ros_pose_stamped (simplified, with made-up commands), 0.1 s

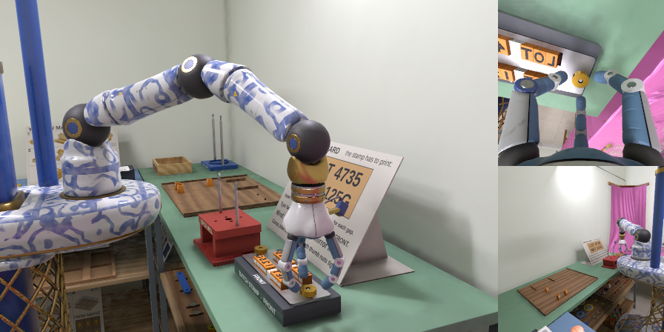R 424 -481 75, -1 0 -100, -19 -98 0, 48, tips 0 -32 147, 27 16 147, -28 16 147. Base. Camera 95 -1128 422, 32 93 -18, 94 -33 -3
pose: {position: {x: 0.4235, y: -0.4814, z: 0.0748}, orientation: {x: -0.995, y: 0.097, z: 0.004, w: 0.000}}
gripper: {position: 0.0476}
thumb: {thumb_x: 0.0000, thumb_y: -0.0320, thumb_z: 0.1467}
index: {index_x: 0.0271, index_y: 0.0155, index_z: 0.1467}
middle: {middle_x: -0.0279, middle_y: 0.0160, middle_z: 0.1466}
base: {forward: 0.0000, left: 0.0000, turn_left: 0.000}

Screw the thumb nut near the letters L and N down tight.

pose: {position: {x: 0.4181, y: -0.4750, z: 0.1146}, orientation: {x: -0.995, y: 0.097, z: 0.004, w: 0.001}}
gripper: {position: 0.0512}
thumb: {thumb_x: 0.0000, thumb_y: -0.0353, thumb_z: 0.1468}
index: {index_x: 0.0304, index_y: 0.0175, index_z: 0.1467}
middle: {middle_x: -0.0308, middle_y: 0.0176, middle_z: 0.1467}
base: {forward: 0.0001, left: -0.0001, turn_left: 0.000}
